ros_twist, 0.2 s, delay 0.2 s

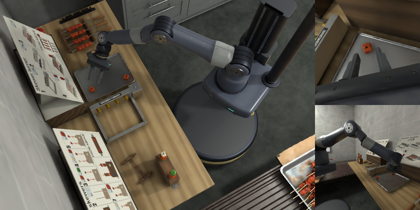R 461 -554 60, 72 15 -67, 21 -98 0, 37. Base. Camera 904 178 1621, -31 -23 -92, -62 78 2

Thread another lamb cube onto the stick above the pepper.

twist: {linear: {x: 0.044, y: 0.017, z: -0.051}, angular: {x: 0.00, y: 0.00, z: 0.10}}
gripper: {position: 0.037}
cmd_vel: {linear: {x: 0.000, y: 0.000}, angular: {z: 0.00}}
